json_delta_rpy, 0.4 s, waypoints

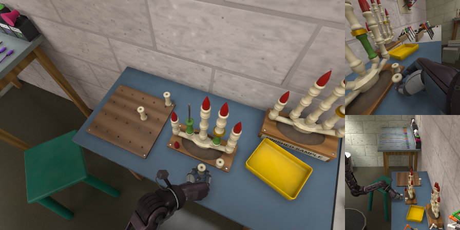R 448 -508 19, 77 -27 -57, -33 -94 0, 5, tips 13 26 104, 13 50 105, 5 38 53, -9 35 47, -18 35 43. Base. Camera 270 -460 672, 51 4 -86, -6 -100 -8

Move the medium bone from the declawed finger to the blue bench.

{"arm": {"position": {"x": 1.2, "y": -0.7, "z": -1.0}, "rotation": {"roll": 0.0, "pitch": 0.1, "yaw": -0.1}, "grip": 0.00, "thumb": {"thumb_x": 1.1, "thumb_y": 10.8, "thumb_z": -3.0}, "index": {"index_x": 1.7, "index_y": -11.3, "index_z": -3.9}, "middle": {"middle_x": 0.0, "middle_y": 0.0, "middle_z": -0.1}, "ring": {"ring_x": -0.2, "ring_y": 0.2, "ring_z": -0.2}, "little": {"little_x": 0.4, "little_y": 0.0, "little_z": -0.1}}, "base": {"forward": 0.0, "left": -0.1, "turn_left": 0.0}}
